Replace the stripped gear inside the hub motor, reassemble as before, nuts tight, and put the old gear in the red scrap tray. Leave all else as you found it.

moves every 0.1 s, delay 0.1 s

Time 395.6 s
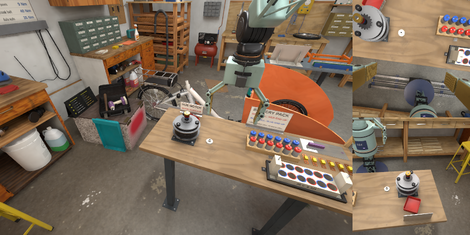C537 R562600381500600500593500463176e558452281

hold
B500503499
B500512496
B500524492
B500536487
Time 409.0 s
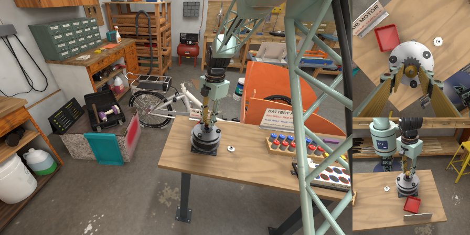C537 R547632416500600500546500411044e551477321

R500500500500540500500
R500500500500536500500
R500500500500522500500
hold
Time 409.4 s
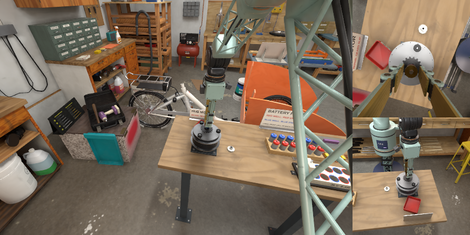C537 R547632416500600500489500401044e551477321

hold
R500500500500499500460
R500500500500500500460
R500500500500500500460
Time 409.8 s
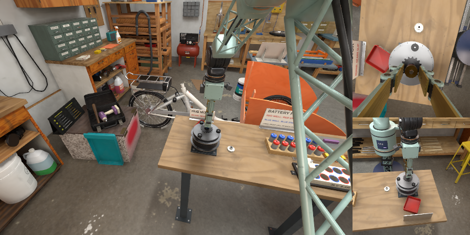C537 R547632416500600500483500402044e551477321

R500500500500500500461
hold
hold
R500500500500496500500
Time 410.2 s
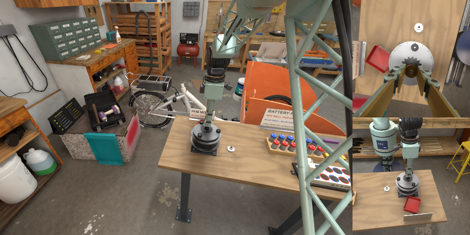C537 R547632416500600500482500402032e551477321

R500500500500481500500
R500500500500467500500
R500500500500460500500
R500500500500459500500
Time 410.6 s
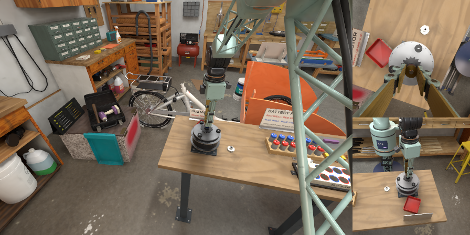C537 R547632416500600500509500400032e551477321

R500500500500460500500
R500500500500460500500
R500500500500460500500
R500500500500459500500
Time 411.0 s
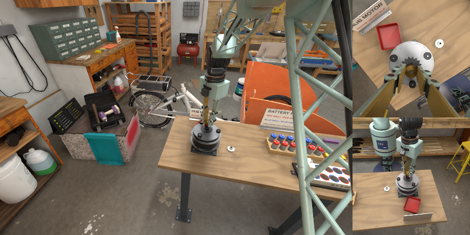C537 R547632416500600500564500423032e551477321

R500500500500459500500
R500500499500460500500
R500500499500460500500
R500500499500459500500
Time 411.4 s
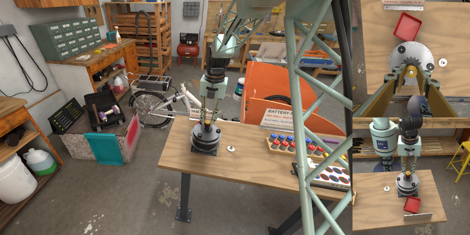C537 R547632416500600500597500474032e551477321

R500500499500460500500
R500500499500460500500
R500500499500460500500
R500500499500460500500
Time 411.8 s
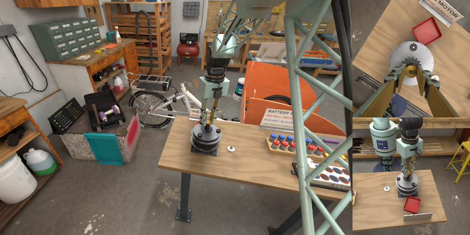C537 R546632416500600500594500534032e551477321

R501500499500459500500
R501500500500459500500
R501500500500460500500
R500500500500460500500
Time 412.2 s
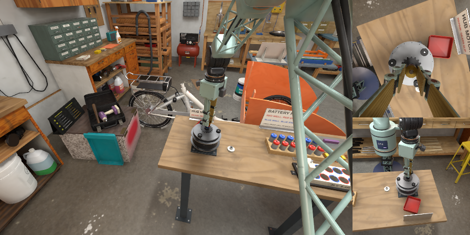C537 R547632416500600500557500582032e551477321

R500500500500459500500
R501500500500459500500
R501500500500460500500
R501500500500460500500
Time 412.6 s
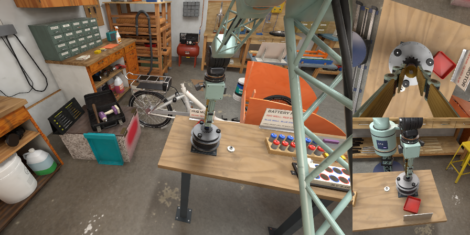C537 R546632416500600500499500600032e551477321

R501500500500460500500
R501500500500460500500
R501500500500460500500
R501500500500459500500
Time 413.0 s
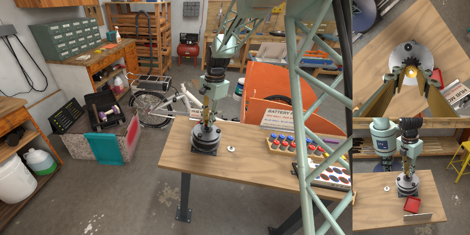C537 R546631416500600500442500582032e551477321

R501500500500459500500
R500500500500460500500
R500500500500466500500
R500500500500482500500
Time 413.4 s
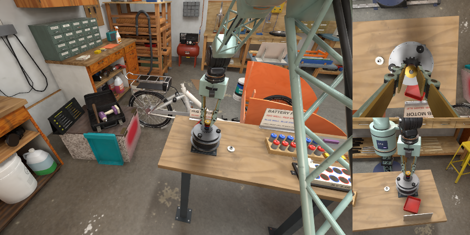C537 R546631416500600500406500533032e551477321

R501500500500495500500
hold
hold
R500500500500500500512
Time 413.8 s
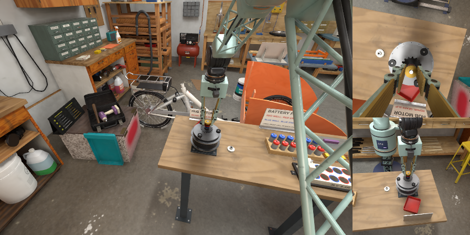C537 R547631416500600500402500517032e551477321

hold
hold
hold
R500500500500507500500
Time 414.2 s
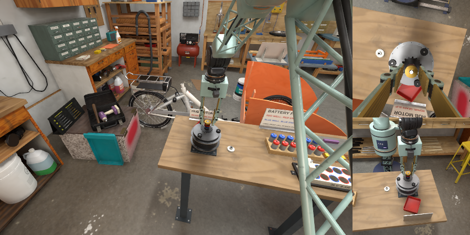C537 R547631416500600500402500517044e551477321

R500500500500522500500
R500500500500535500500
R500500500500540500500
R500500500500540500500
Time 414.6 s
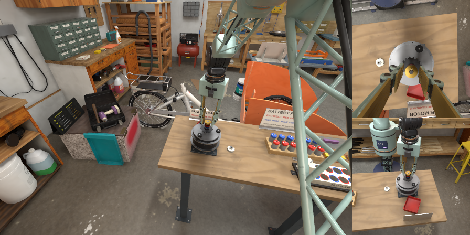C537 R547631416500600500415500552044e551477321

R500500500500541500500
R500500500500541500500
R500500500500540500500
R500500500500540500500
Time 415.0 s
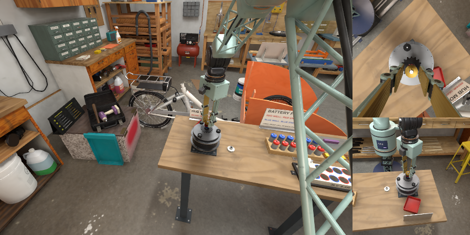C537 R547631416500600500460500592044e551477321

R500500500500540500500
R500500500500540500500
R500500500500540500500
R500500500500540500500
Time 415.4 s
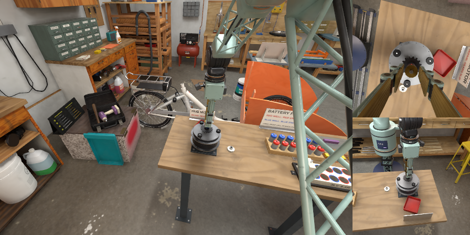C537 R547631416500600500520500598044e551477321

R500500500500540500500
R500500500500541500500
R500500500500541500500
R500500500500540500500
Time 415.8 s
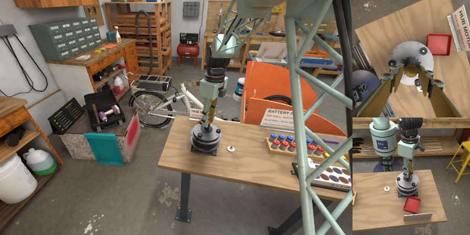C537 R547631416500600500573500568044e551477321

R500500500500540500500
R500500500500540500500
R500500500500540500500
R500500500500540501500
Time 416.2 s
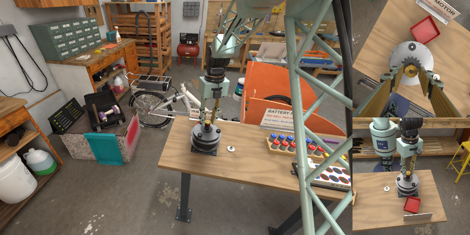C537 R547631416501600500600499507044e551477321

R500500500500540501500
R500500500500540500500
R500500500500540500500
R500500500500540500500
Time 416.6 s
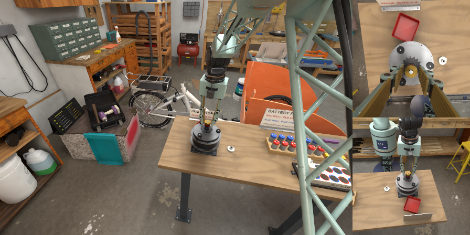C537 R547631416500600500589500455044e551477321

R500500500500541500500
R500500500500541500500
R500500500500540500500
R500500500500540500500
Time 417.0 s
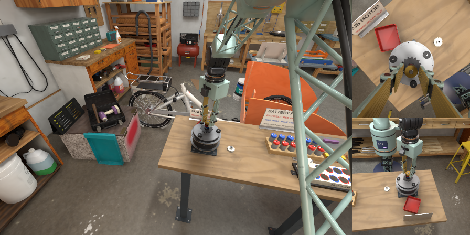C537 R547631416500600500547500412044e551477321

R500500500500540500500
R500500500500540500500
R500500500500531500500
R500500500500515500500
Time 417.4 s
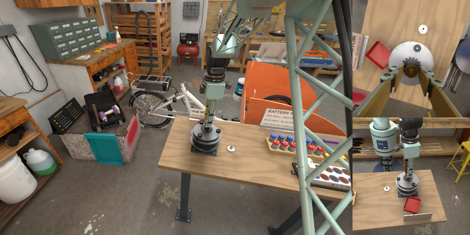C537 R547631416500600500486500401044e551477321

hold
hold
R500500500500499500460
R500500500500500500460
R500500500500500500460
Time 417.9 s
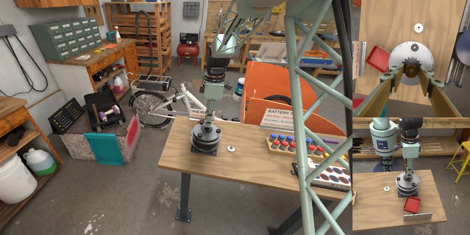C537 R547631416500600500482500402044e551477321

R500500500500500500463
hold
hold
R500500500500491500500
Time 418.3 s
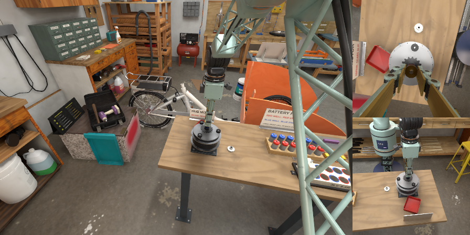C537 R547631416500600500482500402032e551477321

R500500500500474500500
R500500500500463500500
R500500500500460500500
R500500500500460500500
